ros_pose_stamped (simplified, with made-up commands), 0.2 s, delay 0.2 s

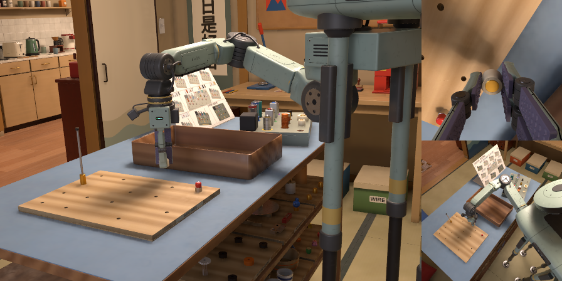R 486 358 77, 1 0 -100, 80 -60 0, 24. Base. Camera -558 1004 439, 77 -59 -25, -62 -78 -4
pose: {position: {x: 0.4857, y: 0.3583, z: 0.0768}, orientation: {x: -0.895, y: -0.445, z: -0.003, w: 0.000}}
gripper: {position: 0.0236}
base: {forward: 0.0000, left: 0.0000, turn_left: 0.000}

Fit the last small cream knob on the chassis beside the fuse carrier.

pose: {position: {x: 0.5069, y: 0.2611, z: 0.1080}, orientation: {x: -0.895, y: -0.446, z: 0.000, w: -0.002}}
gripper: {position: 0.0000}
base: {forward: 0.0000, left: -0.0002, turn_left: 0.000}
